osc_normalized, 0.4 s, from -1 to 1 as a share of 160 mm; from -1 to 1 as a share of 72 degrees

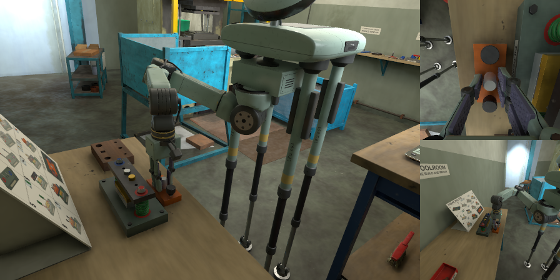R 585 -23 43, 0 0 -100, 98 -18 0, 28. Base. Camera 1000 522 523, -67 -60 -44, -69 72 7

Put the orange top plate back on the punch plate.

[0.000, 0.000, 0.000, 0.000, 0.000, 0.000, 0.81, 0.000, 0.000, 0.000]
